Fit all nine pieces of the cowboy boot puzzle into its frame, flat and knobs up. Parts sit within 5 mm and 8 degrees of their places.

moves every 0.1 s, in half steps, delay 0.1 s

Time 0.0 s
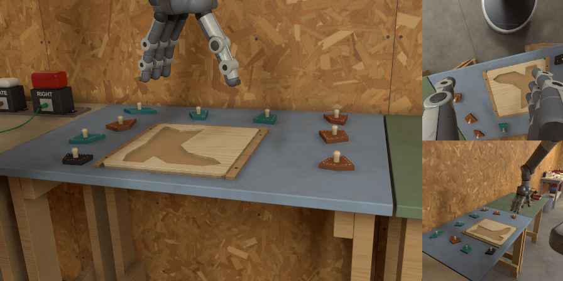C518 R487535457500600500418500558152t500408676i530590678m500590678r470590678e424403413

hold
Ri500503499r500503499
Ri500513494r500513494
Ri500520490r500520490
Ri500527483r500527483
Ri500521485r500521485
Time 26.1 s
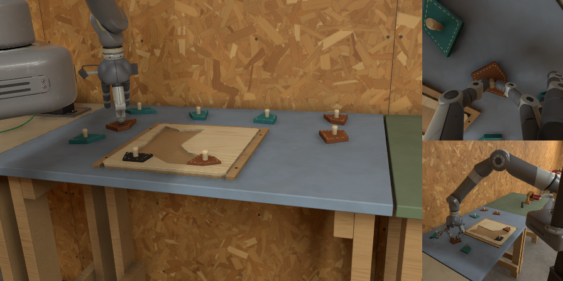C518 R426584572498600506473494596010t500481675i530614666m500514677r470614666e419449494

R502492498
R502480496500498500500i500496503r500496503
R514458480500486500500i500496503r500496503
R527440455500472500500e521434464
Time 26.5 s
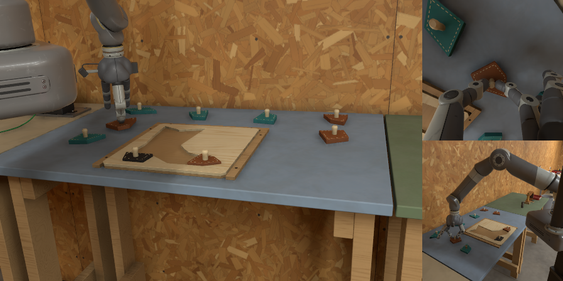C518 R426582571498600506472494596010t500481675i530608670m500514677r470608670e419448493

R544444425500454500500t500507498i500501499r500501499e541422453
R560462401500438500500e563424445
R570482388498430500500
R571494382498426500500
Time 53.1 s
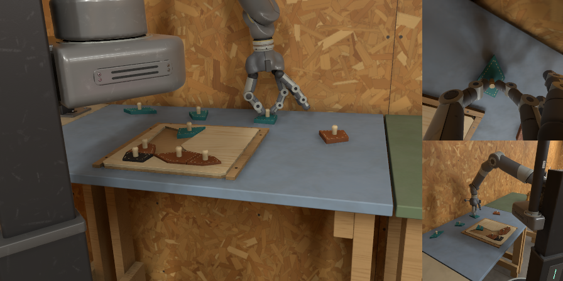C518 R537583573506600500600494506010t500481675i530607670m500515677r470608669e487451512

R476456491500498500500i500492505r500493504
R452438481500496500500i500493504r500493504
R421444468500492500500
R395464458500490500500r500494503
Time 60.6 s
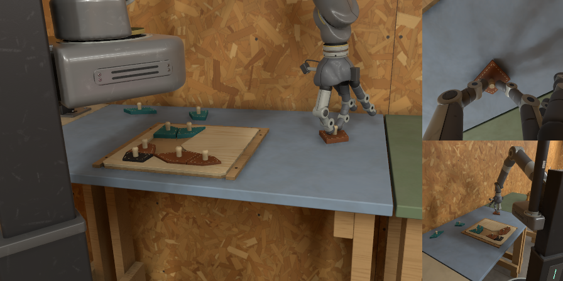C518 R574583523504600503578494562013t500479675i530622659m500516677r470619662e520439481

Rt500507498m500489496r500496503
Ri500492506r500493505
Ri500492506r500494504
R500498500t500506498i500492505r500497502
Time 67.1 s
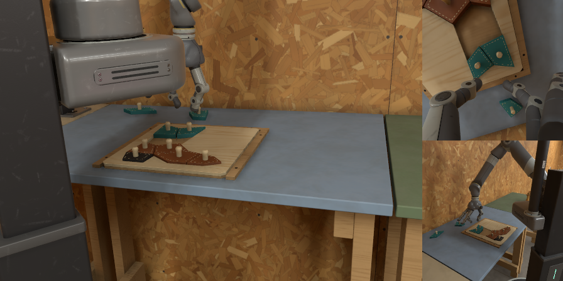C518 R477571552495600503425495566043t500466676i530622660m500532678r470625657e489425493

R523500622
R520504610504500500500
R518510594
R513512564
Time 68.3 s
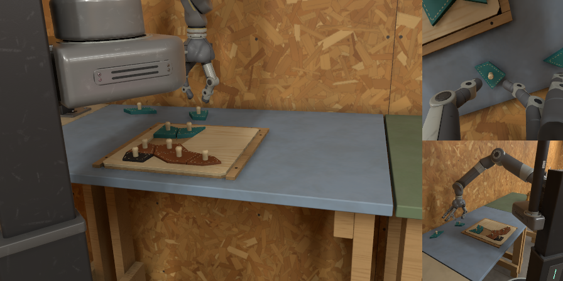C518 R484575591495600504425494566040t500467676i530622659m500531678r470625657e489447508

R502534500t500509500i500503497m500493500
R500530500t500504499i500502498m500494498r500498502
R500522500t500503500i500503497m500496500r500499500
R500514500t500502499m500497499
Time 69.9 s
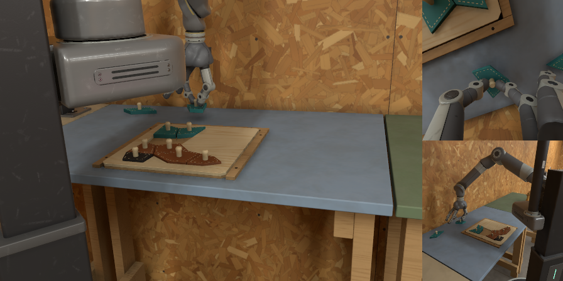C518 R482575586496600505427494569009t500482675i530604673m500514677r470607670e489443506

R458486391498520500500r500492504
R457496389498520500500
R457500389498520500500
R457500387498520500500t500506498i500503498r500497501
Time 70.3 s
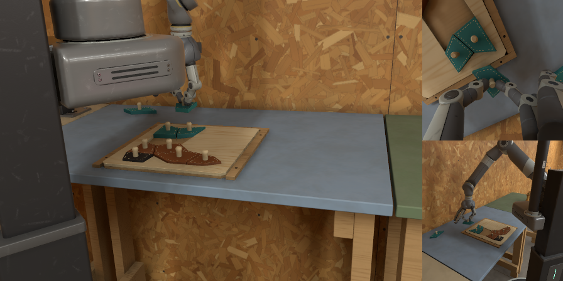C518 R474570563497600506438493578009t500482675i530605672m500514677r470598675e484426496

R457500387498520502500
R457500389498520502500
R464504401498520500500
R468510419498516500500
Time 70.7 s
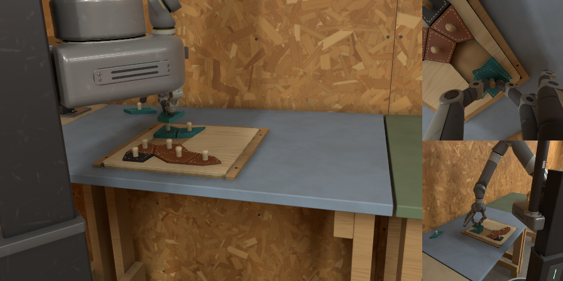C518 R464570538497600506452493587009t500481675i530605672m500514677r470595676e475415487

R479522446498510500500
R491532472
R496530490
R498518498498500500500
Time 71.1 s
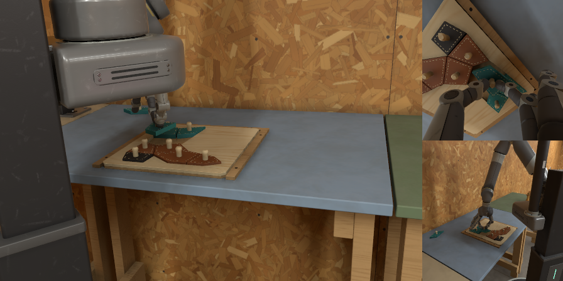C518 R460574526498600506459493591009t500481675i530605672m500514677r470595676e468413487

R500506500
hold
hold
R500504500
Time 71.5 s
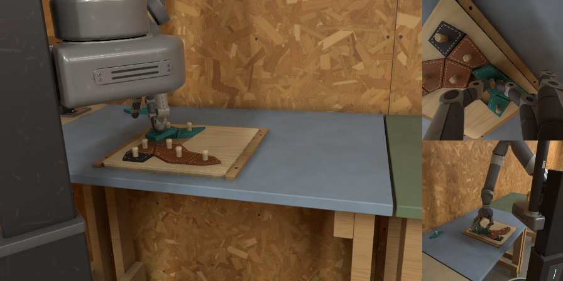C518 R459577525498600505459494591009t500481675i530605672m500514677r470595676e468415489

R500508500502498500500
R500514500
R500518500
R500516500
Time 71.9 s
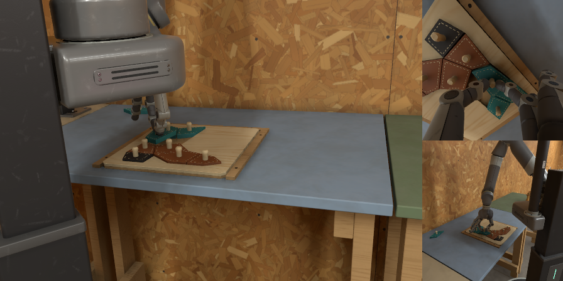C518 R459580525497600506459493591009t500481675i530605672m500514677r470595676e467416491

R500510500
R500506500
R500504500
hold
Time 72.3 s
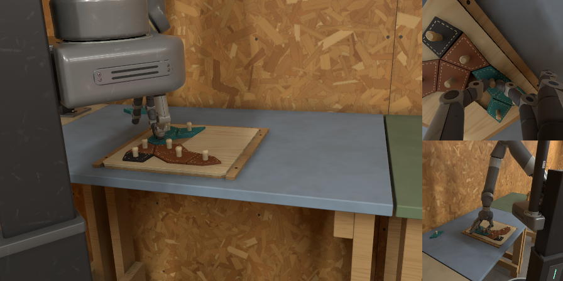C518 R459582526498600506458493591009t500481675i530605672m500514677r470595676e467418493

hold
Rt500505498i500502499m500492497
Rt500502499i500501500m500497499
Rt500499500m500501500
Rt500498500m500502500
Rt500497500m500503500
Rt500496500m500504500
Rt500495500i500509494m500506500r500514493
Ri500515489r500517491
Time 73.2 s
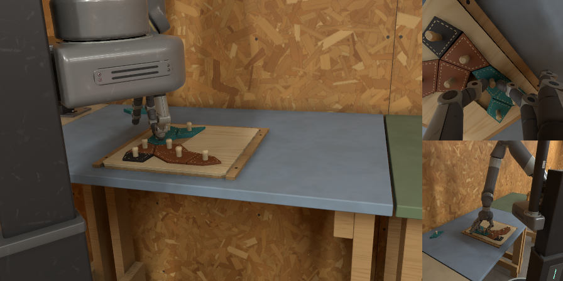C518 R459582526498600506459493591016t500478675i530605672m500518678r470595676e467418493

R500498498t500496500i500511492m500505500r500517490
R500490498t500490500m500511500r500516489
R500478500i500505496r500513490
R500460502r500509493
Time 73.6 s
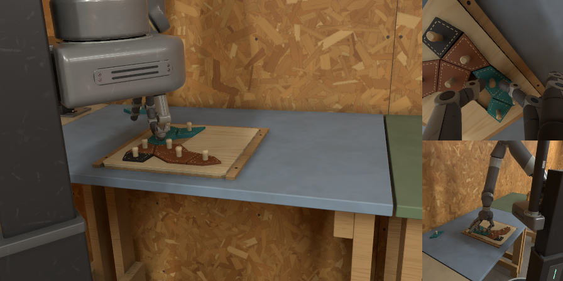C518 R459581525498600506459493591030t500472676i530615665m500525678r470615665e467418492

R500448506500498500500i500505496r500505496
R493460524500490500500i500505495
R485480548498480500500i500505495
R478494583498470500500
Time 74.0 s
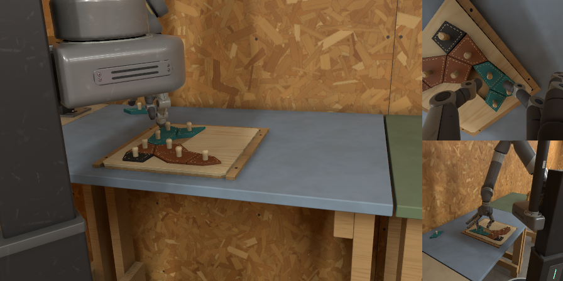C518 R459572528498600507456493589043t500466676i530620661m500532678r470624657e469412485

R470500611500460502500i500503497e515540544
R465500623500454502500r500501499e513550554
R463500627500452500500i500503497e513558558
R463500629502452500500i500506494
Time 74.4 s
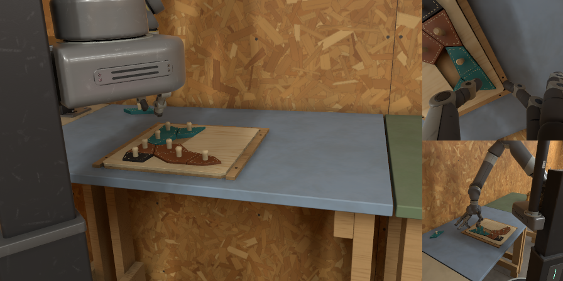C518 R452571550495600504432494573043t500466676i530618663m500532678r470624658e472420494

R463500629502452500500i500507494
R465498627502452500500
R465498623502454500500i500504497r500502498
R468500611502458500500i500503497
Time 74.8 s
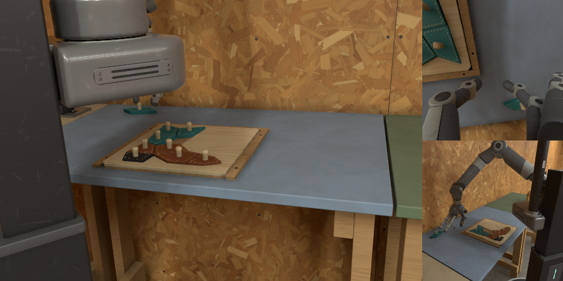C518 R444571578494600502410494543043t500466676i530622660m500532678r470623658e473436507

R472500599502462500500
R474500593504466500500
R478502583504472502500
R480508572502474500500
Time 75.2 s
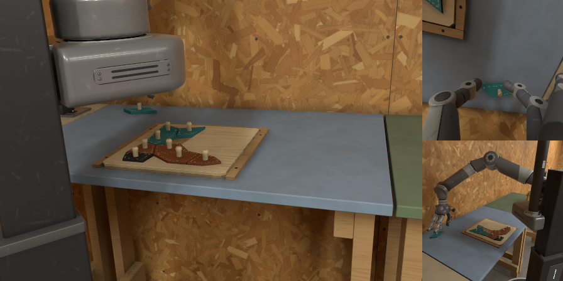C518 R437571601494600500401494514043t500466676i530624657m500532678r470623659e467455518

R483508560502478500500
R489508540504486500500
R494506522504492500500
hold
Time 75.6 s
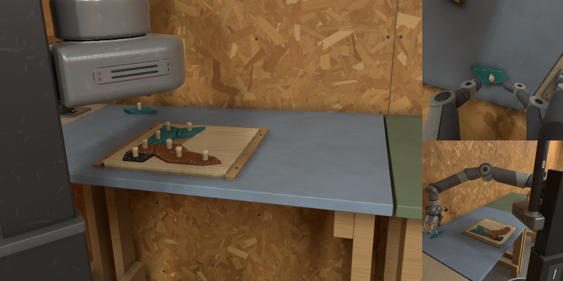C518 R433573614494600499400494498043t500466676i530625657m500532678r470623659e459472523

hold
R500498502
R500498500500500500500
hold
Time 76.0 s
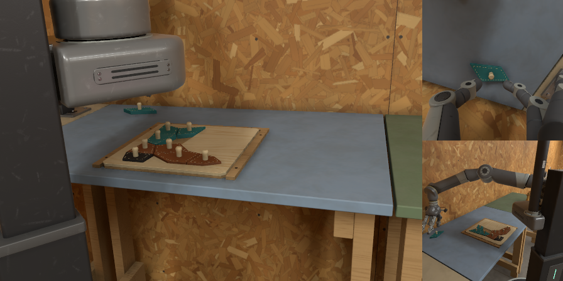C518 R433574615494600500400494496043t500466676i530625657m500532678r470623659e459473523

hold
R500510500t500506500m500494500r500502498
R502522500t500511500m500489500
R500532498t500511500m500489500
R500534498t500511500m500489500
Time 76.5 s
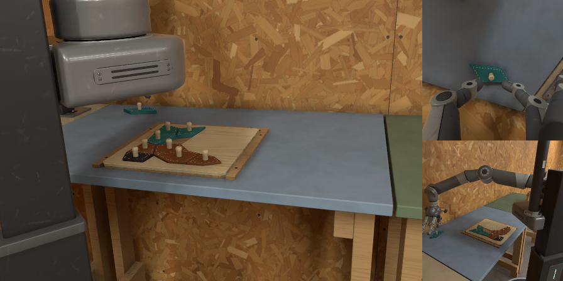C518 R433576615494600500400494496034t500470676i530625657m500528678r470622659e458475524

R500530498t500501500m500498500
R500522500t500504499i500496504m500494498r500500499
R500514500t500504500i500501500m500496500r500503497
R500506500
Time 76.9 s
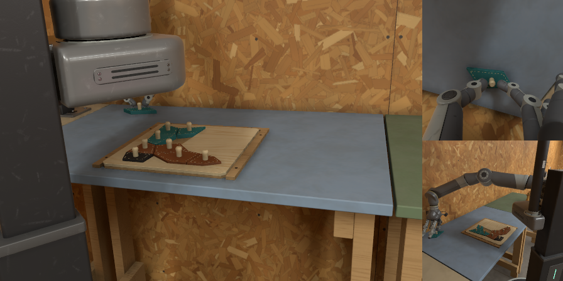C518 R433583614494600499400494496018t500477675i530624657m500519677r470621660e458479524

Ri500501499
Rt500500499m500498499r500504497
R500500500t500503498i500497502m500494497r500500499
Rt500505498i500493505m500490496r500495504
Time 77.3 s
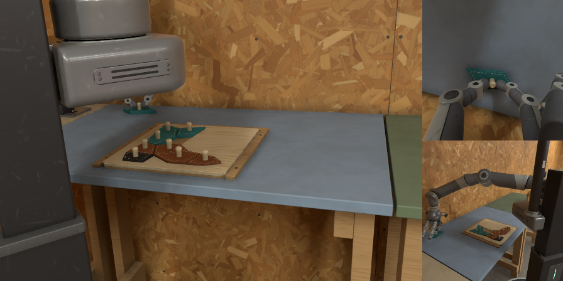C518 R433584615494600500400494496012t500481676i530623658m500516678r470622660e458480524

R500498500i500491507r500492506
R502490498t500506498i500494505r500492506
R502478494500504500500i500497502r500492506
R510454478500514500500i500499501r500492505
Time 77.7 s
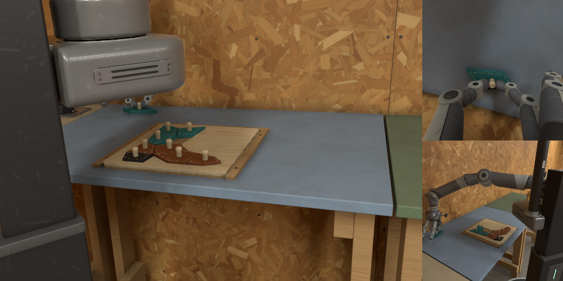C518 R433583615494600500400494496010t500481675i530611668m500514677r470616664e458479524

R517440458500526500500t500506498r500492505
R527448439500538500500i500497502m500491497r500492505
R532470425500546500500i500498501r500492505
R534482419498552500500r500492504
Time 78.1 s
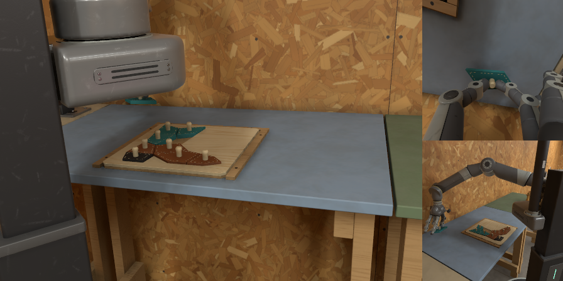C518 R436574608494600501401494511010t500481675i530609669m500515677r470607670e465460520

R538492407498558502500i500498501
R542498397498564502500i500496502r500496502
R546500389498570500500i500495502r500496501
R545500385498572500500
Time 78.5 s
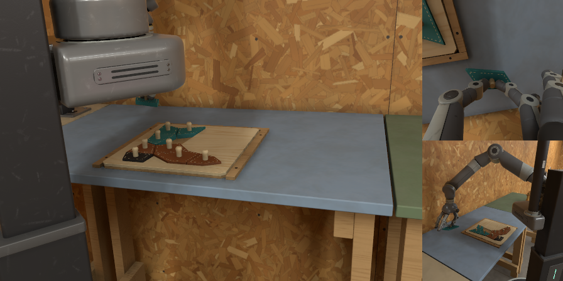C518 R445570587495600505417493556010t500481675i530606671m500515677r470598675e472439510

R547500383498574500500i500495502
R549500385496574500500i500493503
R547500385496574500500
R545500385498572500500
